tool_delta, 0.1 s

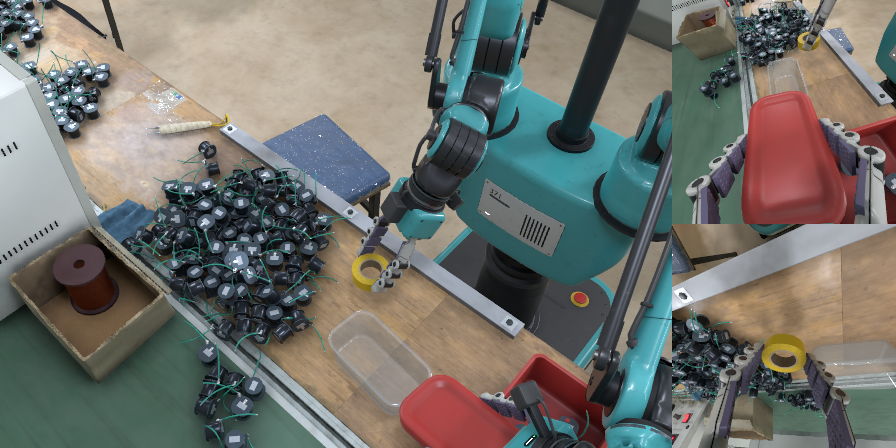R 62 852 612, -40 91 -12, 29 1 -96, 60. L 161 815 326, -47 71 53, 75 0 66, 97. Camera 932, 0 77 63, 100 0 0

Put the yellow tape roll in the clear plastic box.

R477572495489500477490 L500500500500500500490
